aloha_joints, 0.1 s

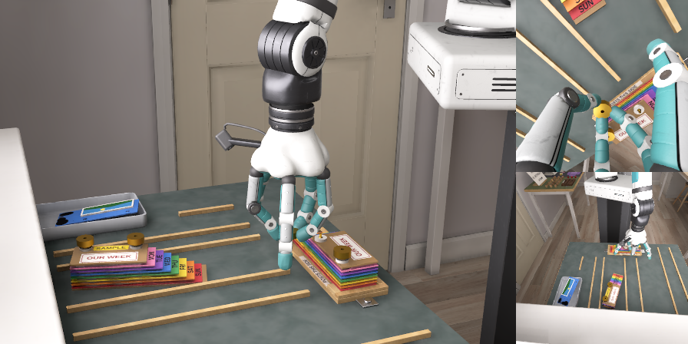R joints -44 35 120 0 26 -150, 379 311 847, 0 0 -100, -97 -26 0, 19, tips 0 -16 145, 89 -29 145, 11 15 146, -11 15 145, -89 -29 145. Torso joints 711. Base. Camera 386 1228 1264, 4 -94 -34, -100 -4 0
[-0.773, 0.603, 2.090, -0.004, 0.445, -2.626, 0.12, 0.000, -0.016, 0.145, 0.089, -0.029, 0.145, 0.011, 0.015, 0.146, -0.011, 0.015, 0.145, -0.089, -0.029, 0.145, 0.711, 0.000, 0.000, 0.000]

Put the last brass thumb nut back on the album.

[-0.764, 0.542, 2.223, 0.006, 0.377, -2.849, 0.03, 0.000, -0.005, 0.139, 0.089, -0.029, 0.145, 0.004, 0.006, 0.141, -0.004, 0.007, 0.140, -0.089, -0.029, 0.145, 0.711, 0.000, 0.000, 0.000]
